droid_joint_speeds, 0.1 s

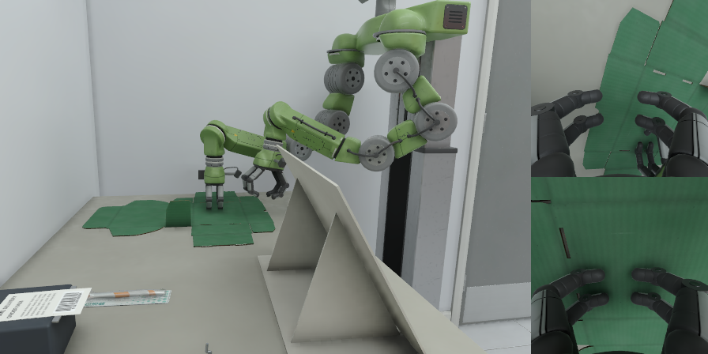R joints -15 15 34 57 131 133 56, 564 -65 -3, 2 0 -100, 0 100 0, 32, tips 18 -25 127, 18 23 127, -18 23 128, -18 -22 128. L joints -28 -40 85 70 122 133 -8, 419 60 65, 20 5 -98, 94 28 20, 43, tips 18 30 130, 18 -30 131, -18 -30 131, -18 30 130. Torso joints 635. Base. Camera 605 1213 364, -16 -97 -20, -99 16 1

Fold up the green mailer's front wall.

[0.00, 0.00, 0.00, 0.00, 0.00, 0.00, 0.00, 0.70, 0.000, 0.000, 0.000, 0.000, 0.000, 0.000, 0.000, 0.000, 0.000, 0.000, 0.000, 0.000, -0.50, 0.07, -0.24, 0.13, 0.13, -0.37, 0.00, 0.66, 0.000, 0.000, 0.000, 0.000, 0.000, 0.000, 0.000, 0.000, 0.000, 0.000, 0.000, 0.000, 0.000, 0.000, 0.000, 0.00]
